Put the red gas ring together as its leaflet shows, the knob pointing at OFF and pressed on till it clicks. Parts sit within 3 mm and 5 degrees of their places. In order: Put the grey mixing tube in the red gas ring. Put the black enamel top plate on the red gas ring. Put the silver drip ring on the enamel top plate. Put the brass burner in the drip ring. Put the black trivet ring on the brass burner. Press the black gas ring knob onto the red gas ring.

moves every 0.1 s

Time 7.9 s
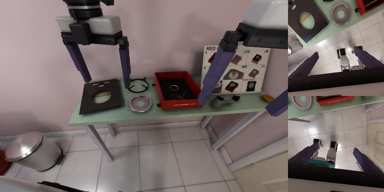C544 R550544287500600500597500477128e610491243 L471552318500600500597500477128e402497291 E513544

hold
B501500497
B504500491
B508500482
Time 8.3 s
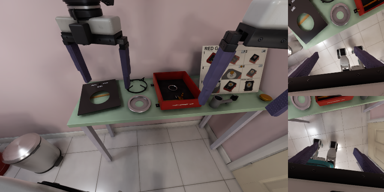C544 R550544287500600500597500477128e610491243 L471552318500600500597500477128e402497291 E513544

B512500472
L501500501 B516499463
R501500500 B519499455
B522499447
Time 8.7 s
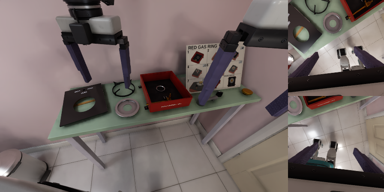C544 R551544287500600500597500477128e609491244 L471552318500600500597500477128e400497288 E513544

L501500500 B525499441
B527498435
B529498430
L501500500 B531498427
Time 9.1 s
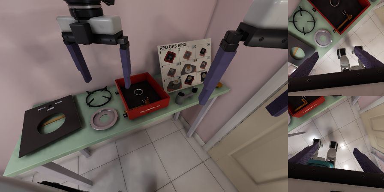C544 R551544286500600500597500477128e610491243 L471552318500600500597500477128e402497291 E513544

B532498424
B532498422
R501500499 B533497421
B533497422
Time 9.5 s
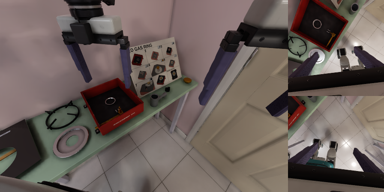C544 R551544286500600500597500477128e609491244 L471552318500600500597500477128e399497287 E513544

B532498423
B531498426
B529498430
B527498435
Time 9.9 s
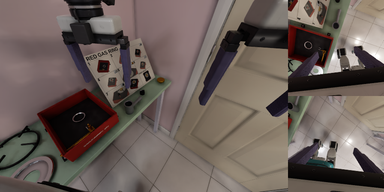C544 R551544286500600500597500477128e610491242 L471552318500600500597500477128e402497291 E513544

B525499440
B522499447
R499500500 B519499454
L499500499 B516499462
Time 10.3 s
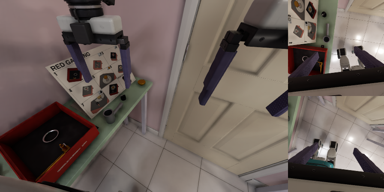C544 R551544286500600500597500477128e609491243 L471552318500600500597500477128e401497289 E513544

B513500471
B509500480
R499500500 B504500489
B501500498
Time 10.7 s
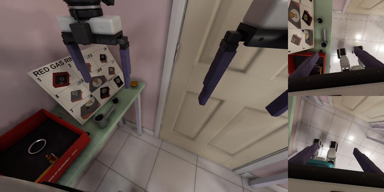C544 R550544286500600500597500477128e610491243 L471552318500600500597500477128e402497291 E513544

B500500507
L499500500 B500500516
B500500525
R499500501 L499500500 B500500533
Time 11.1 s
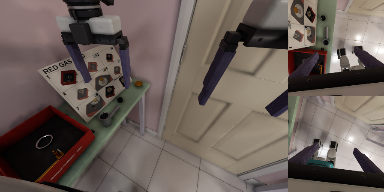C544 R550544287500600500597500477128e610491241 L471552318500600500597500477128e403497293 E513544

B500500540
L499500500 B500500547
B500500553
B500500559
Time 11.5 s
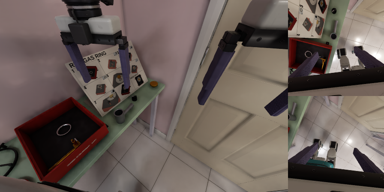C544 R550544287500600500597500477128e610491243 L470552318500600500597500477128e401497291 E513544

B500500565
B500500570
L499500500 B500500574
R499500500 B500500577
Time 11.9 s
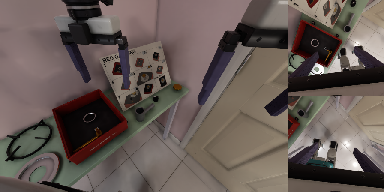C544 R550544287500600500597500477128e610491243 L470552318500600500597500477128e401497291 E513544

B500500578
B500500579
B500500579
B500500579
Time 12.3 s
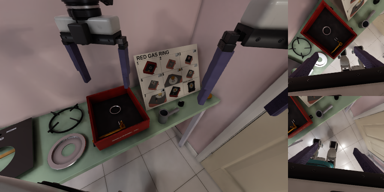C544 R550544287500600500597500477128e611491240 L470552318500600500597500477128e404497294 E513544

B500500577
B500500574
B500500571
B500500566
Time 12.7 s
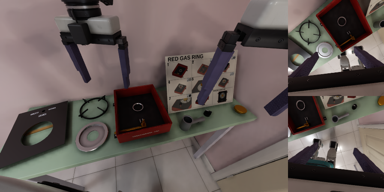C544 R550544287500600500597500477128e610491240 L470552318500600500597500477128e403497293 E513544

B500500561
B500500555
L501500500 B500500549
R501500500 B500500542
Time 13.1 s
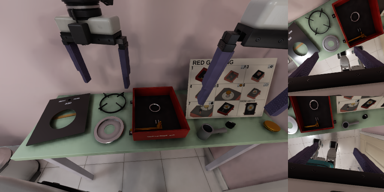C544 R550544287500600500597500477128e610491243 L470552318500600500597500477128e401497291 E513544

B500500534
B500500526
B500500518
R501500499 L501500500 B500500509
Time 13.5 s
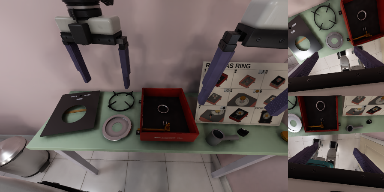C544 R550544287500600500597500477128e610491243 L471552318500600500597500477128e402497291 E513544

hold
hold
hold
hold
E498501
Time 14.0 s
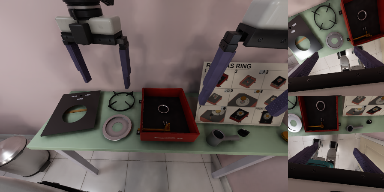C544 R550544287500600500597500477128e610491243 L471552318500600500597500478128e402497291 E513544

E484511
E464524
E450534
E454531
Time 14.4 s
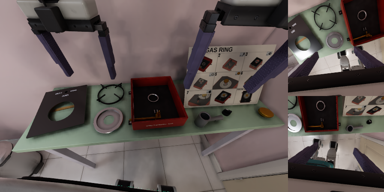C550 R541542295500600500600500492128e607489260 L458550314500600500600500492128e393495277 E504549

hold
hold
hold
hold
hold
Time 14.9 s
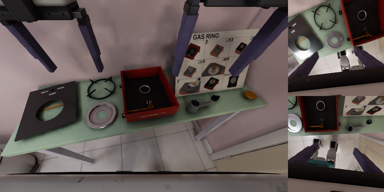C553 R536541298500600500600500499128e604488269 L452549312500600500600500499128e390494270 E500552

hold
hold
R504509503500499500460 L491508500500505500460
R509519507500499500460 L480517501500510500460
R513528511500499500460 L472525502500514500460
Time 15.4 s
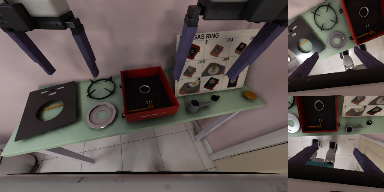C553 R539547300500600500600500500122e606490269 L446554312500600500599500489126e387497269 E500552

R516534513500498500500 L467529502500517500500
R518538514500498500469e514519501 L464531502500518500469
R519540515500498500500e514519500 L464531501500519500500
R519540515501497500500e513521501 L464531501500519501500
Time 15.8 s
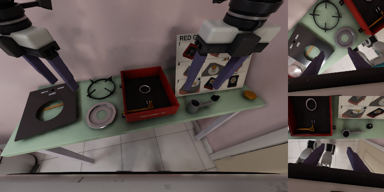C553 R546562306500600499600500503080e612499270 L432566313501600500593499464084e376509263 E500552

R520541515501497500500e512521501 L464531502500518501500
R519540515500498500500e510520501 L464531502500518500500
R518540515500498500500e508519501 L464531502500519500500
R517539514501498500500 L463531502501519501500
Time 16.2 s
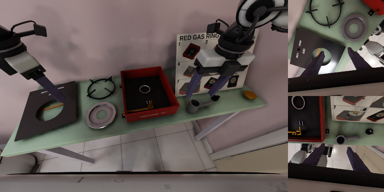C553 R556583313500600499600501508080e617508271 L414582314501600499577499436084e369519255 E500552

R515536512501498500500 L464531501501518501500
R510529507 L464531501500518501500
R504520503 L464531502500519500500
R501510501 L464531502500519500500
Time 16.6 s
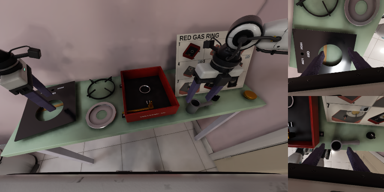C553 R559594316500600500600500509080e619515271 L397596315501600499556499417084e365526248 E500552

R500503500 L466529502501518501500
L472523502501514501500
L480517501501510500500
L489509500e500499497
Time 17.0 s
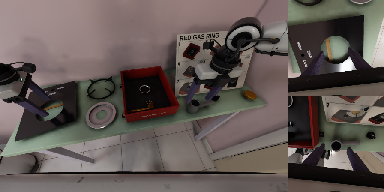C553 R559594316500600500600500509080e619515271 L387605315501600500539499408084e364530244 E500552

L497502500500501501500
hold
hold
R501512501
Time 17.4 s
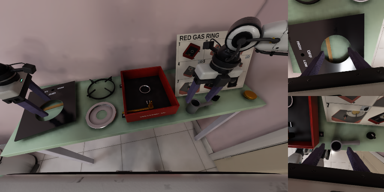C553 R559594316500600500600500509080e619515271 L386605315500600500539500408084e364529244 E500552

R501524501500499499500
R501527500e497506506
R500523500500500500460
R500514500500500500460
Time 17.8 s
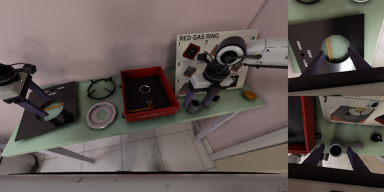C553 R560606316501600500600500510080e618518274 L386606315500600500539500408084e364529244 E500552

R501506500500500500460
R500501500500500500460
R500500500500500500480
hold
hold
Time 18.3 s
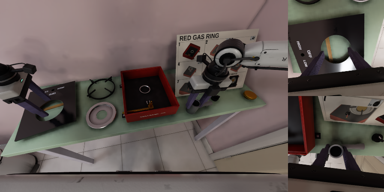C553 R560607316501600499600500510047e618519274 L386606315500600500539500408084e364529244 E500552

hold
R498489501
R495476503500502500500
R487467506500510500500
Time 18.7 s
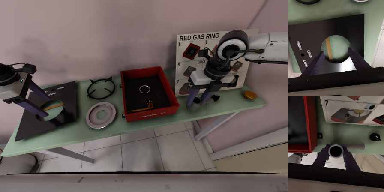C553 R558600317500600500600500506047e618517274 L386605315500600500539500408084e364529244 E500552

R479462511500519500500
R472462515500523500500e476477515
R468465517500524500500
R468474516500524500500
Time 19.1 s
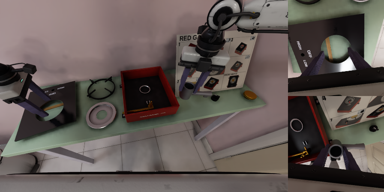C553 R545584324500600499596499471047e608508280 L386606315500600500539500408084e364529244 E500552

R469483516501525500500
R469490517501527500500
R468494518501528501500
R466497518500529501500e465493514
